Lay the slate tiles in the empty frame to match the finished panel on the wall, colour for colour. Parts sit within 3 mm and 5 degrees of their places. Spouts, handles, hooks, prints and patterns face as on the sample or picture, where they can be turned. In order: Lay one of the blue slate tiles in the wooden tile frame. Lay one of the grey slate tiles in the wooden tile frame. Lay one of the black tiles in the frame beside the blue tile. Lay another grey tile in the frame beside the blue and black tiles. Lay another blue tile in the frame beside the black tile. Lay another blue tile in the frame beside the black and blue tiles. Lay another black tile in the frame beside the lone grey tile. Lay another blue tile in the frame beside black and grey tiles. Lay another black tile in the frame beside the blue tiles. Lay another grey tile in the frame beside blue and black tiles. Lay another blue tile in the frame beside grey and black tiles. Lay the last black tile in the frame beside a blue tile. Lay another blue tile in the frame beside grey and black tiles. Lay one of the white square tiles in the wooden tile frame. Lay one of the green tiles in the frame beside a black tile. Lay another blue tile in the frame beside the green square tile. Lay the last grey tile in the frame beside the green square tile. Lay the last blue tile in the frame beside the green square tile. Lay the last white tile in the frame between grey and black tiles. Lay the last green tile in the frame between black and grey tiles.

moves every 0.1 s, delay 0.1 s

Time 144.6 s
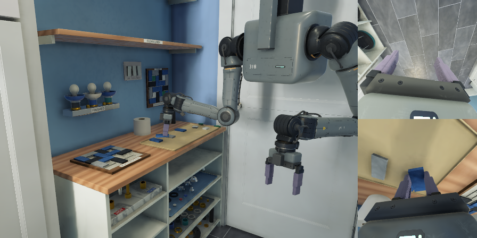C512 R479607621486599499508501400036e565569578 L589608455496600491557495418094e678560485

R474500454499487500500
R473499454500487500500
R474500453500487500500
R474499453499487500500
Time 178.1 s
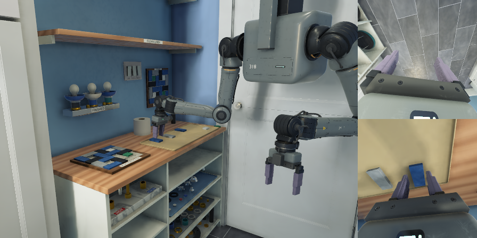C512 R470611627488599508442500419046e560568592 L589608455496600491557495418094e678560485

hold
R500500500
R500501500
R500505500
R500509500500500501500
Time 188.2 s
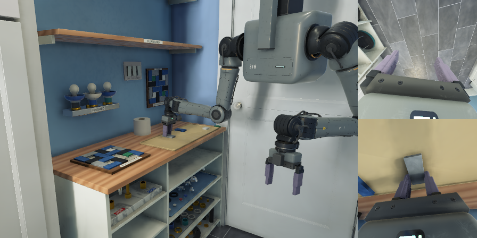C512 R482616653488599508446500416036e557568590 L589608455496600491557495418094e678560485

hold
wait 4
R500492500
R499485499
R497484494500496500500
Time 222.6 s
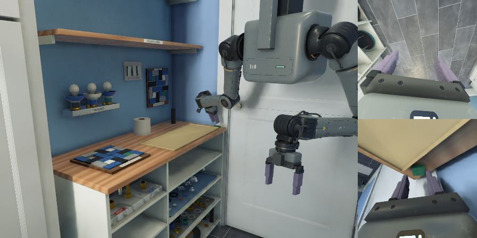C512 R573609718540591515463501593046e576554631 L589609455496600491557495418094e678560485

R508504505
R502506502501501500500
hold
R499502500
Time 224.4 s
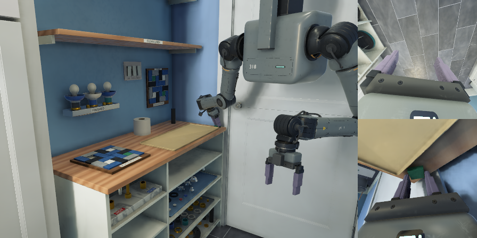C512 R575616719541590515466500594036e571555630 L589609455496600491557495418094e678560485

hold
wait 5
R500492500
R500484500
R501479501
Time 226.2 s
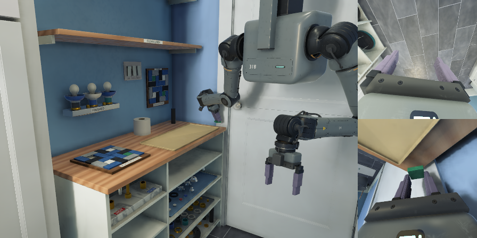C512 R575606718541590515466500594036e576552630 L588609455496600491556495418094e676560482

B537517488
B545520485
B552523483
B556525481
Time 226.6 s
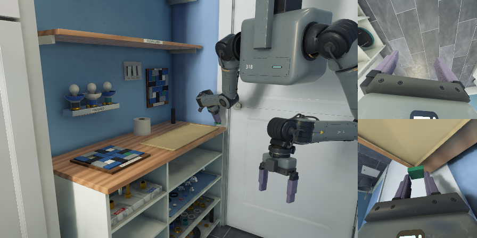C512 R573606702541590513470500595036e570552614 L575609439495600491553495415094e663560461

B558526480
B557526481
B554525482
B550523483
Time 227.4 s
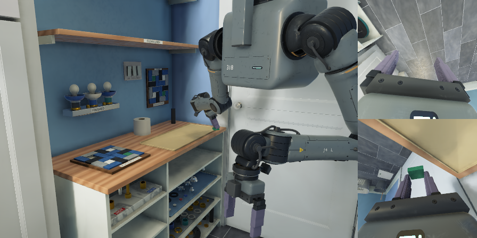C512 R564607665542590509480500598036e554553581 L541608403494599492545495411094e633560420

hold
hold
hold
hold
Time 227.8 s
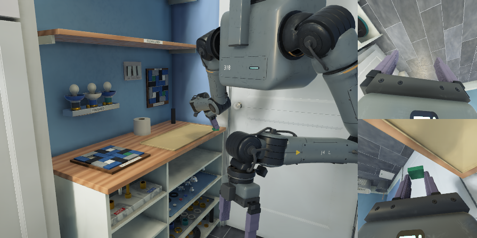C512 R564606663543590508481500598036e553552578 L538609401494600492544495410094e631560417

hold
hold
hold
hold
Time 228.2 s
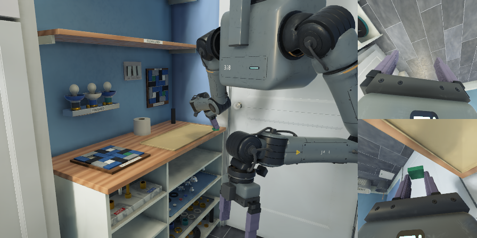C512 R564606663542590508481500598036e553552578 L538609400494600492544495410094e631560417

R494500496500496500500
R486500492500491500500
R477500486500487500500
R469500481500484500500
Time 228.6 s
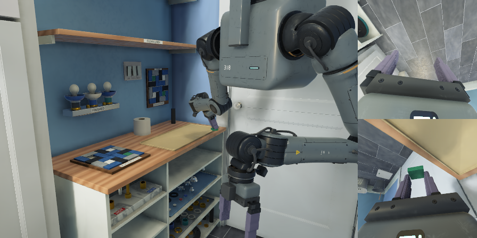C512 R559606661542590512472500596036e556555573 L538609400494600492544495410094e630560417

R462500476500483500500
R458501473500483500500
R456501472499483500500
R456500472499483500500
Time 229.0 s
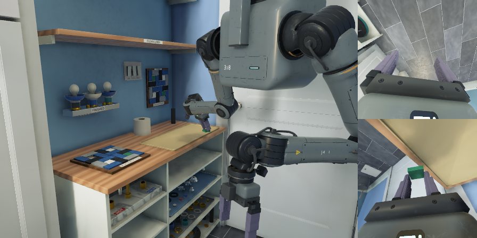C512 R545606651538590522451500587036e561556568 L538609400494600492544495410094e630560416

R456500473500483501500
R456500472500483501500
R455500472499483500500
R455500472499483500500
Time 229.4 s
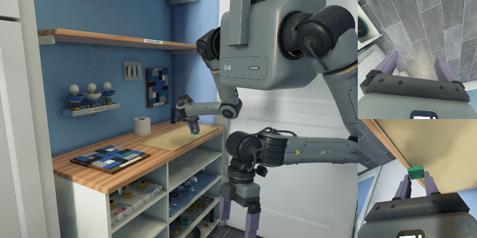C512 R522606637530590532427500569036e566555566 L538608400494599492544495410094e630560417

R455500473500483500500
R455500472500483500500
R455500472500483501500
R455499472500483501500
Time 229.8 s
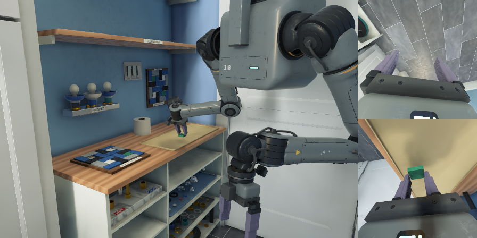C512 R503606625521590538412500547036e564554569 L538608400494600492544495410094e630560417

R455499471500483500500
R455500472499483500500
R455500472499483500500
R455500471500483501500
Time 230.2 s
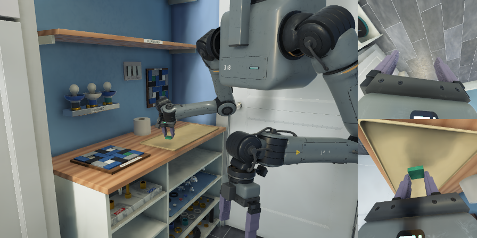C512 R485606614512590542403501526036e559554573 L538609400494600492544495410094e630560417

R455499471500483501500
R455500471499483500500
R455500471500483500500
R455500470500483501500
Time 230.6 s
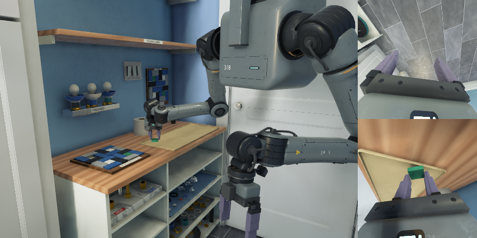C512 R463606600499590543400500497036e545557574 L538609400494600492544495410094e630560417

R456500470499483500500
R455499470499483500500
R454499470500483501500
R455500470500483501500
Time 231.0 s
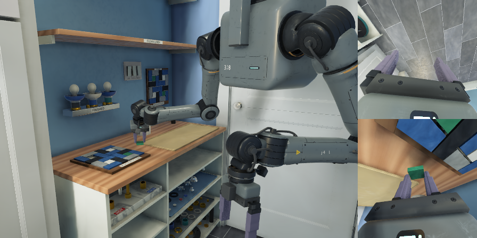C512 R445606588490590542403501475036e536559570 L538608400494599492544495410094e631560417

R456500470500483500500
R456500470500482500500
R455499469500482501500
R456500469500483501500
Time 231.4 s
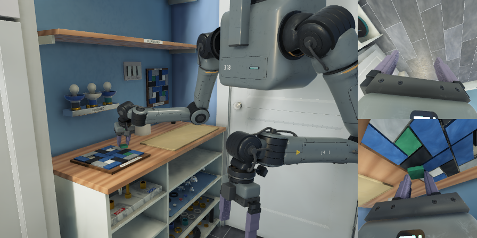C512 R423606574478590537415501447036e520563558 L538608400494599492544495410094e631560417

R456500469500483500500
R457500470499483500500
R460501472499483500500
R465502475500483501500
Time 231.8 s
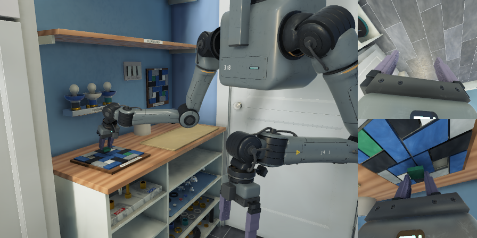C512 R403607560469590529432500427036e507563547 L538608400494599492544495410094e631560417

R475503482500486501500
R484504488500489500500
R492505495500494500500
R498506499
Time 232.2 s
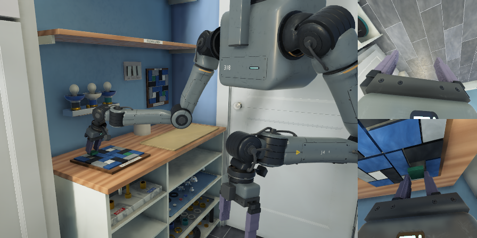C512 R393608553464590523447500415036e503562541 L538608400494600492544495410094e630560417

R500504500
hold
R500500501
hold
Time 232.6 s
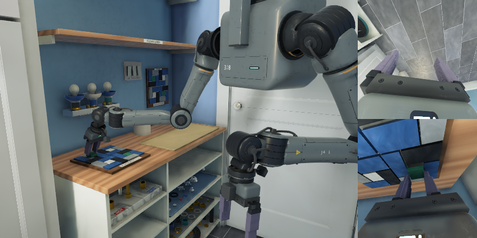C512 R393610553463590523447500415036e503562541 L538608400494600492544495410094e630560417

hold
hold
R500502500
R500505500
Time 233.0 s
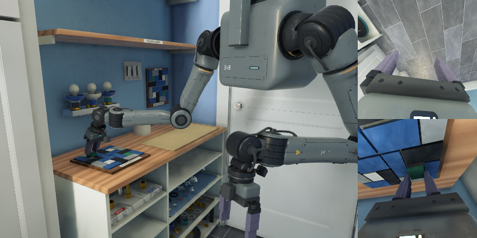C512 R393610553463590523447500415036e503562541 L538608400494600492544495410094e630560417

R500506500
R500506500
R500505500
R500503500
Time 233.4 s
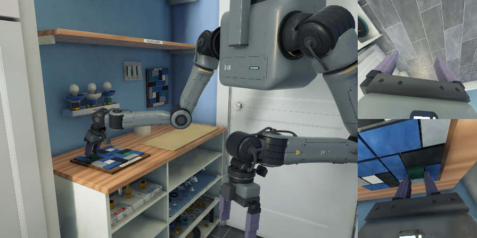C512 R393613553463590523447500415036e503562540 L538608400494600492544495410094e630560417

R500502500
hold
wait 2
R500500499500500500510
hold
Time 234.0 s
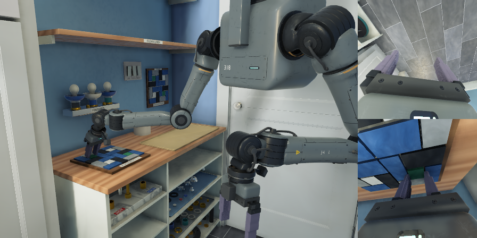C512 R393613553463590523447500415036e503562540 L538609400494600492544495410094e630560417

hold
hold
hold
hold
R500492501
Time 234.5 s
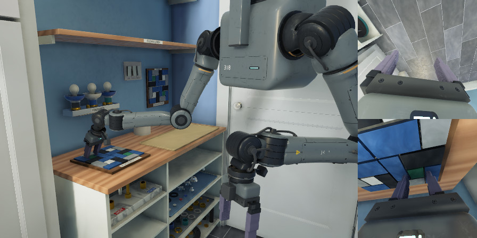C512 R393613553463590523447500415046e503562540 L538609400494600492544495410094e630560417

R501483500500500500534
R505475496500500501500
R512472492499500503500
R522475486499500504500
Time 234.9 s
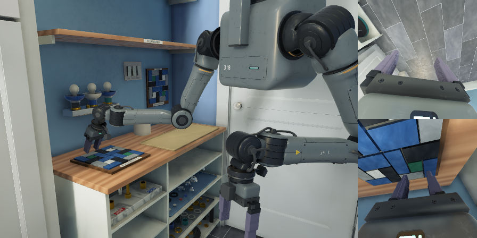C512 R395603551461589522447498415061e506563543 L538608400494600492544495410094e630560417

R530480480499500505500
R536486476499500505500
R540492473499500505500
R542496473499500505500
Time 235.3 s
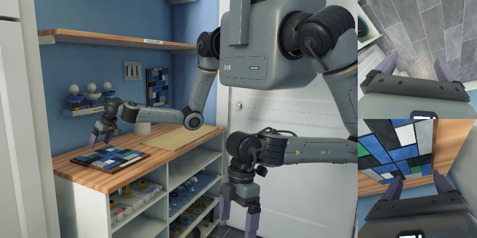C512 R408596543455587521448494415080e516565548 L538608400494600492544495410094e630560417

R541499473499500505500
R541500472499500505500
R540500472499500505500
R537500475499500505500
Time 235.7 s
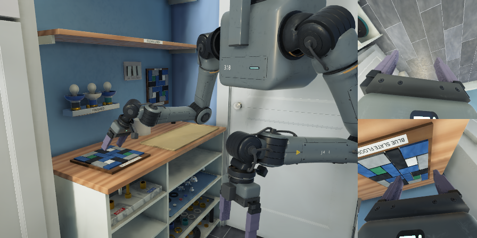C512 R429595528447583520449487415080e525559570 L538609400494600492544495410094e630560417

R532500477498499504500
R529499478498499503500
R526500480499500503500e441451527
R521500486500500503500e443450517
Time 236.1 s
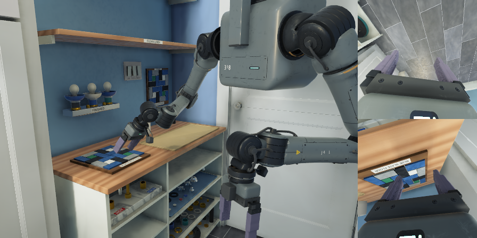C512 R442595519442580518450483415080e505540587 L538608400494600492544495410094e630560417

R519500489500500503500e453457507
R518500489499500503500e464467501
R514500492499501502500
hold
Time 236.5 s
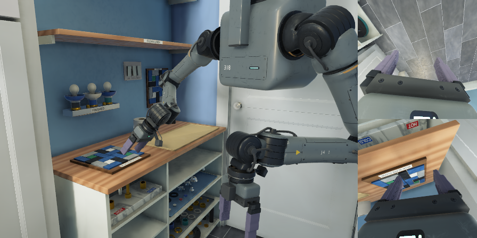C512 R449595515439577518451480415080e490526588 L538609400494600492544495410094e630560417

hold
hold
R500500500
hold
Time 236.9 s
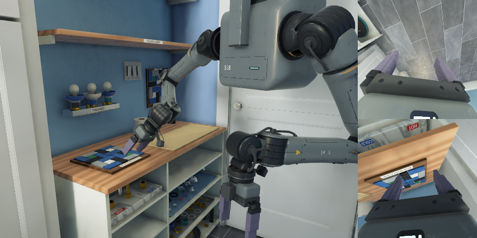C512 R450595515439577518450480416080e488524588 L538608400494600492544495410094e630560417

hold
hold
hold
hold
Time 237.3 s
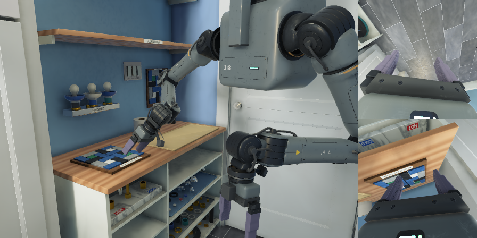C512 R450595515439577518450480416080e488524588 L538609400494600492544495410094e630560417

hold
hold
hold
hold
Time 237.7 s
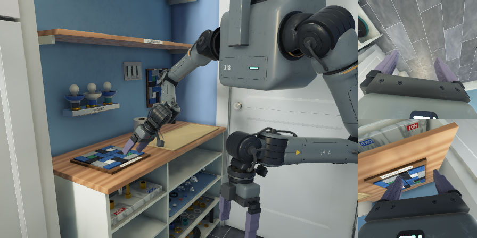C512 R450595515439577518450480416080e488524588 L538609400494600492544495410094e630560417

done
